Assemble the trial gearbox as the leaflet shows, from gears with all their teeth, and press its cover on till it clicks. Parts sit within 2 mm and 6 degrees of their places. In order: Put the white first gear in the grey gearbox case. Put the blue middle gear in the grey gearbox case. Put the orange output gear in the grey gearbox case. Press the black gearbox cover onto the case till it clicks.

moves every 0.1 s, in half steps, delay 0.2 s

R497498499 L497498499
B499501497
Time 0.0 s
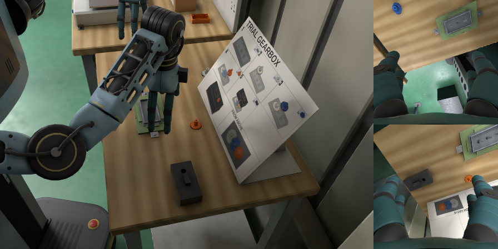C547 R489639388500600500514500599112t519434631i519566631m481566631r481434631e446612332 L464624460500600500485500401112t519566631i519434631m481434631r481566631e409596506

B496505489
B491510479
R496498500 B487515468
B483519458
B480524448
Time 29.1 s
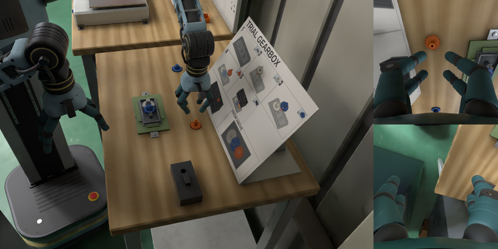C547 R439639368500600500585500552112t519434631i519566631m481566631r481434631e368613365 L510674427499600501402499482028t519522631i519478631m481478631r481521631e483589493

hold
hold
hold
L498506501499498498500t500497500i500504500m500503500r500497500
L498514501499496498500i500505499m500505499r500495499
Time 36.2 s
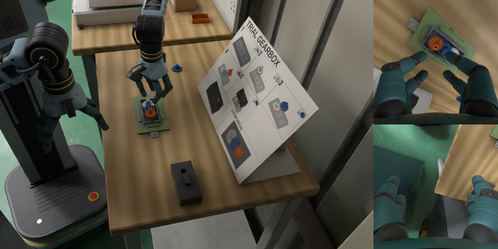C547 R439639368499600500585500552112t519434631i519566631m481566631r481434631e368612365 L479665431500600500424501565029t519523631i519478631m481478631r481522631e474613508

hold
hold
hold
B501500503
B503499511
L498498501 B506499523
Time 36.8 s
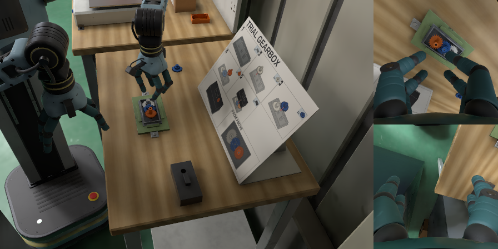C547 R439639368500600500585500552112t519434631i519566631m481566631r481434631e368612365 L479661431500600500424500565030t519523631i519477631m481478631r481523631e474613507

B510498536
B514497547
B516497556
B518497564
B520497571
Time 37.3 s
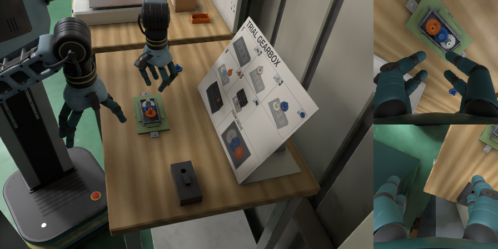C547 R451639373499600500578500562112t519434631i519566631m481566631r481434631e379612363 L483661441500600500417500555030t519523631i519477631m481478631r481523631e470612515

B522497576
B522497578
B522496578
B522496576
B521497572
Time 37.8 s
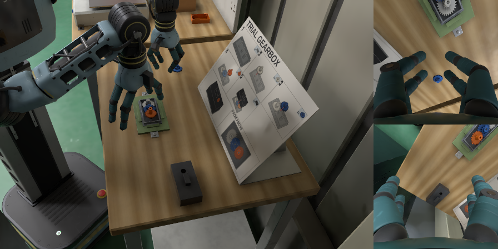C547 R475639391499600500558500581112t519434631i519566631m481566631r481434631e407612361 L487661465500600500405500531030t519523631i519477631m481478631r481523631e455613532

B519497566
B516497558
B513498549
B511499538
B508499526
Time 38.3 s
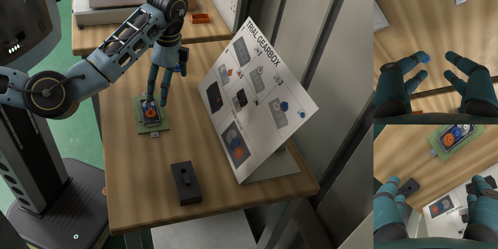C547 R491639412499600500537500593112t519434631i519566631m481566631r481434631e434612367 L485661487500600500400500507030t519523631i519477631m481478631r481523631e437613544

B504499514
hold
hold
hold
hold
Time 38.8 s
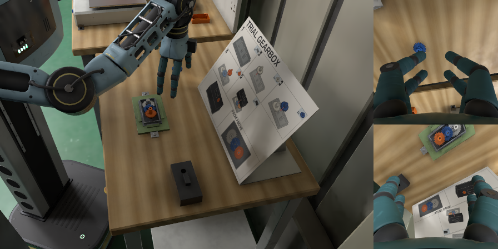C547 R495639419499600500531500595112t519434631i519566631m481566631r481434631e442612370 L483661493500600500400500500030t519523631i519477631m481478631r481523631e430613547

hold
R501508482t500507500i500493500m500493500r500507500e500498485
R504518462500502500500t500512500i500488500m500488500r500512500e501496465
R509532432500516500500t500511500i500489500m500489500r500511500e495498435
R513544410500532500500t500503500i500498500m500498500r500502500e491496419
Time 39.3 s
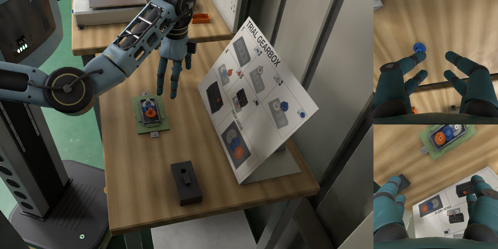C547 R495640418500600500531500595108t519438631i519562632m481562632r481438632e442612370 L484661493500600500400500500030t519523631i519477631m481478631r481523631e431612547

R516552396500552500500t500509501i500485502m500485502r500515502e485494411
R518556391500568500500t500503500i500496500m500496500r500504500e480502420
R518556389502576499500i500498499m500498499r500502499
R518556389502578499500t500504500i500494500m500494500r500506500
R518556389500578500500t500520499i500472498m500472498r500528498
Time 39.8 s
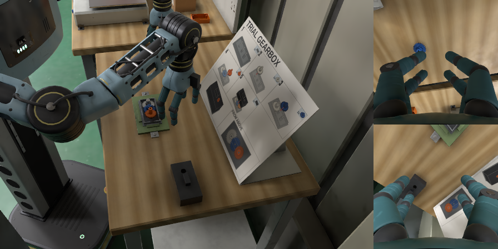C547 R499650398500600500560500580083t519450632i519549633m481549633r481451633e440612353 L483661493500600500400500500030t519523631i519477631m481478631r481523631e430613547

R516556392500576500500t500505500i500492500m500492500r500508500
R517560394499568498500t500493500i500509499m500509499r500491499
R516564401499554498500t500487499i500517499m500517499r500483499
R511560426499534498500
R503554455
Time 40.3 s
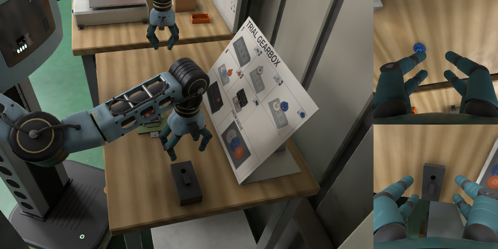C547 R503663374500600501593500536073t519453632i519543632m481543632r481457632e434618343 L483661493500600500400500500030t519523631i519477631m481478631r481523631e430613547

R500534483
hold
hold
hold
R497498499500500500500
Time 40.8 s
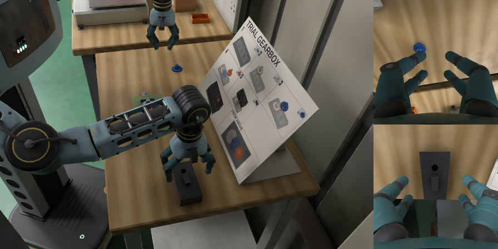C547 R504672367500600500596500526085t519449631i519550631m481550631r481450631e432621341 L483661493500600500400500500030t519523631i519477631m481478631r481523631e430613547

hold
R497502499t500506500i500495500m500495500r500505500
R497510497
R497522497498502501500t500506500i500495500m500495500r500505500
R497536497t500506500i500495500m500495500r500505500
R497546497t500506500i500495500m500495500r500505500
R495550498t500506500i500495500m500495500r500505500
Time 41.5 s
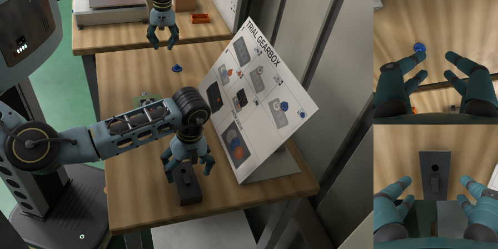C547 R504673367500600500596500526077t519454631i519547631m481547631r481453631e432622341 L483661493500600500400500500030t519523631i519477631m481478631r481523631e430613547

R497544497t500506500i500495500m500495500r500505500
R497532499t500505500i500495500m500495500r500505500
R497522499t500505500i500495500m500495500r500505500
R497514499t500505500i500495500m500495500r500505500
R497508499t500501500i500495500m500495500r500505500
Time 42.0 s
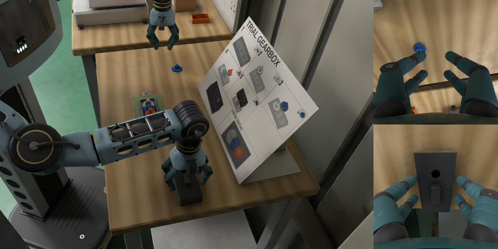C547 R504683366499600500597501525060t519463631i519540631m481540631r481460631e431625343 L483661493500600500400500500030t519523631i519477631m481478631r481523631e430613547

R497506499t500499500i500501500m500501500r500505500
Ri500501500m500501500r500505500
Rt500513498i500481497m500481497r500519497
Rt500526493i500460488m500460488r500537487
Rt500535487i500448476m500448476r500550475
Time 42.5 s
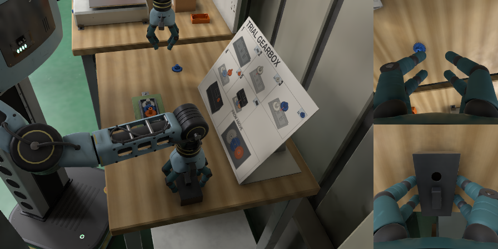C547 R504685366500600499597501525057t519464631i519538631m481538631r481465631e431626343 L483661493500600500400500500030t519523631i519477631m481478631r481523631e430613547

hold
Rt500533488
hold
hold
R495498498
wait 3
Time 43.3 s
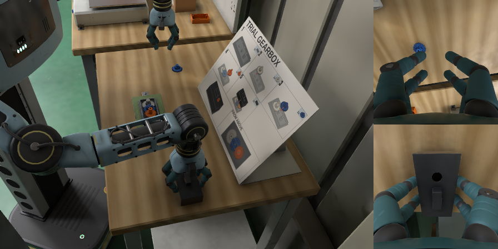C547 R504685366500600499597500525052t519468630i519536631m481536631r481468631e431626343 L483661493500600500400500500030t519523631i519477631m481478631r481523631e430613547

R497480499
R496460500500498500500
R493432505500484500500e504472483
R491416515500466500500
R485422528500446500500
R481440538500432500500
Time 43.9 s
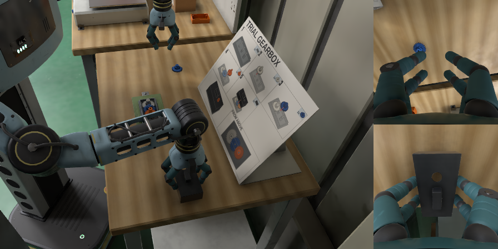C547 R503679367500600499596500528052t519468630i519536631m481536631r481468631e431624341 L483661493500600500400500500030t519523631i519477631m481478631r481523631e430613547

R477460548501424502500
R475474551501422502500
R474484554501422502500
R474490554501422502500
R472494554500422500500
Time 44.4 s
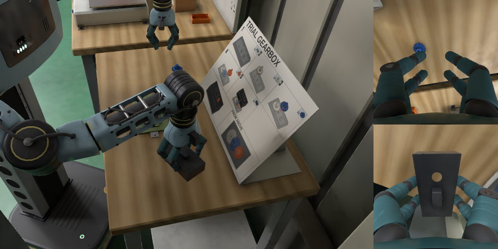C547 R500667375500600499572500569052t519468630i519536631m481536631r481468631e432620340 L483661493500600500400500500030t519523631i519477631m481478631r481523631e430613547

R472496554500424500500
R472498554500424500500
R473498556501424502500
R475498555501422502500e510490515
R474500554501422502500
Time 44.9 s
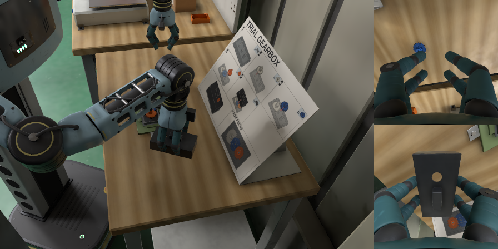C547 R495666386500600499527501596052t519468630i519536631m481536631r481468631e433620342 L483661493500600500400500500030t519523631i519477631m481478631r481523631e430613547

R472500554500422500500
R472498554500424500500
R472498554500424500500
R473498556503424501500
R474498554503424501500
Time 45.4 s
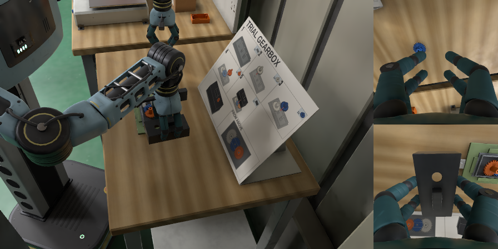C547 R490666399500600499464501593052t519468630i519536631m481536631r481468631e435618345 L483661493500600500400500500030t519523631i519477631m481478631r481523631e430613547

R475498555503424501500
R474498554500424500500
R472498554500422500500
R472498554500422500500
R472500554500422500500
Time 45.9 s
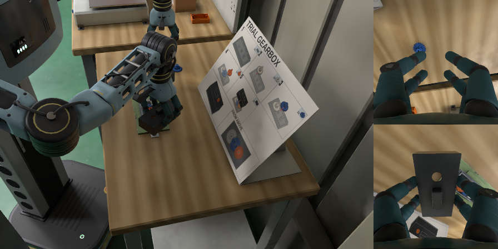C547 R485666411500600500419500559052t519468630i519536631m481536631r481468631e438618351 L483661493500600500400500500030t519523631i519477631m481478631r481523631e430613547

R473500556500424500500
R472500559500426500500
R467502572502432499500
R462508580502444499500
R468518569502464499500
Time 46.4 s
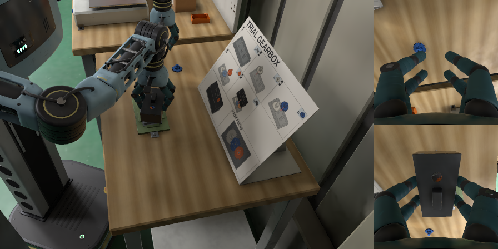C547 R479666424499600499400500504052t519468630i519536631m481536631r481468631e440616358 L483661493500600500400500500030t519523631i519477631m481478631r481523631e431613547

R476526547500482500500
R488522522
hold
hold
hold
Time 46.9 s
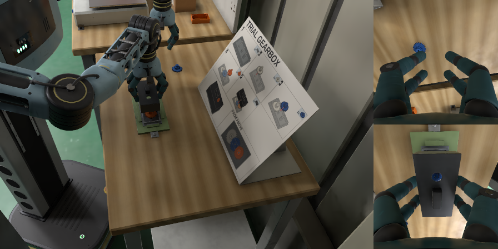C547 R474670437499600499403499478052t519468630i519536631m481536631r481468631e441617368 L483661493500600500400500500030t519523631i519477631m481478631r481523631e431613547

hold
R500508494
R503516490
R504528488503500501500
R504532488
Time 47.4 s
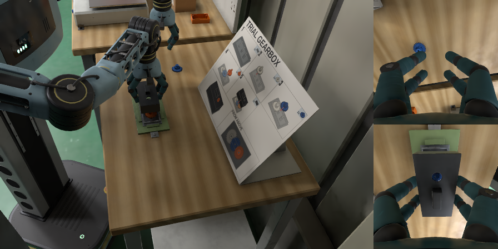C547 R474672437500600500403500478052t519468630i519536631m481536631r481468631e441618368 L483661493500600500400500500030t519523631i519477631m481478631r481523631e431613547

R501536491e497508499
R498532496
R497524499
R497516499
R502508499
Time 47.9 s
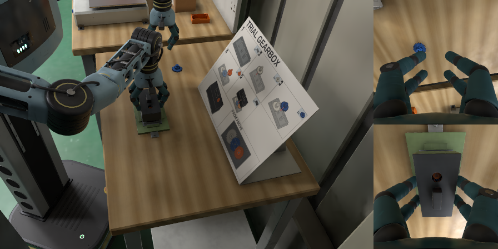C547 R475679435499600501403499478052t519468630i519536631m481536631r481468631e440620367 L483661493500600500400500500030t519523631i519477631m481478631r481523631e431612547

hold
R499502503
R494500502
R491500499
R491500495
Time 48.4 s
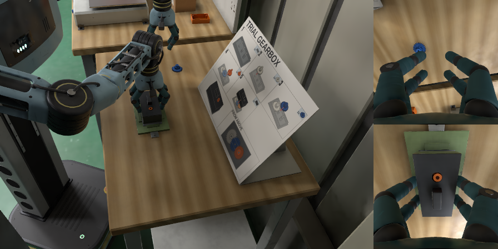C547 R475681435499600501403499478052t519468630i519536631m481536631r481468631e440621367 L483661493500600500400500500030t519523631i519477631m481478631r481523631e431612547

R494500491
R499500492
R500502496
R499504498
R498504501
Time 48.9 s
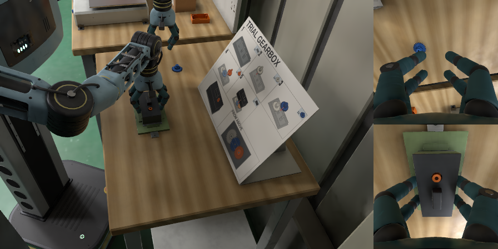C547 R475681435499600501403499477052t519468630i519536631m481536631r481468631e440621366 L483661493500600500400500500030t519523631i519477631m481478631r481523631e431612547

hold
hold
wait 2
R497504499
R497510499
R497516497
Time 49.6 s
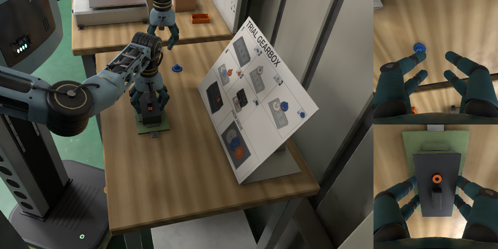C547 R475682435499600501403499478052t519468630i519536631m481536631r481468631e439621367 L483661493500600500400500500030t519523631i519477631m481478631r481523631e431612547

R497518497
R497522497
R497526499
R499526498
hold
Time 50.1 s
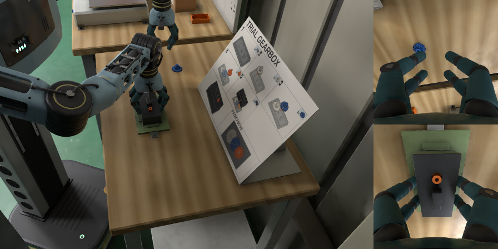C547 R475682435499600501403500478052t519468630i519536631m481536631r481468631e439622367 L483661493500600500400500500030t519523631i519477631m481478631r481523631e431612547

R497518497
R497510497
R497506497
R497500497
hold
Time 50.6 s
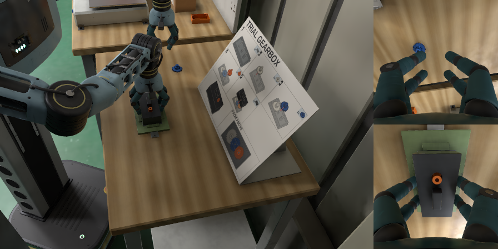C547 R475682435499600501403499478052t519468630i519536631m481536631r481468631e439622367 L483661493500600500400500500030t519523631i519477631m481478631r481523631e431612547

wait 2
R497500497t500517496i500472493m500472493r500527492
R497498497t500501500i500501500m500501500r500501500
R497496497t500498500i500502500m500502500r500498500
R497490497t500496500i500504500m500504500r500496500
R496476500t500489500i500509500m500509500r500489500
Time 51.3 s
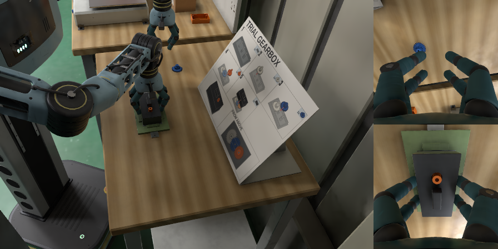C547 R475682435499600501403499478053t519467630i519537631m481537631r481467631e439622367 L483661493500600500400500500030t519523631i519477631m481478631r481523631e431612547

R497458499t500480501i500517500m500517500r500479500
R498430496t500484501i500512500m500512500r500484500
R501408487t500492501r500491500
R504396468497500499500t500499500i500501500m500501500
R508400451t500501500
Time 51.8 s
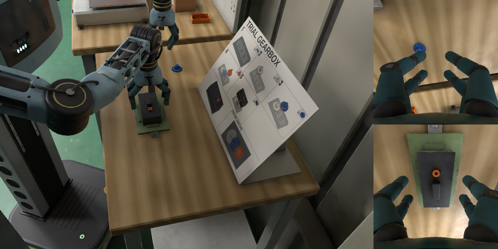C547 R475674435499600501403500478088t519447631i519552631m481552631r481448631e440619366 L483661493500600500400500500030t519523631i519477631m481478631r481523631e431612547

R507420448
R506442457
R502468473
R500484489
hold
